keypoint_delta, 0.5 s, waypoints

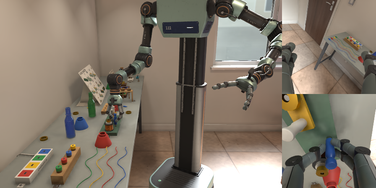R -163 513 1222, -2 98 -19, 97 -2 -24, 9, tips 0 -14 145, 12 11 146, -12 12 146. L 367 277 887, -79 29 -54, -61 -32 73, 126, tips 0 75 145, 12 -74 147, -12 -74 147. Base. Camera 577, -1 28 96, 100 2 0

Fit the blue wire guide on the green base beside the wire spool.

R501510500507500498491501502t500506498i500496499m500495498 L500500500500500500500500500 B500500500
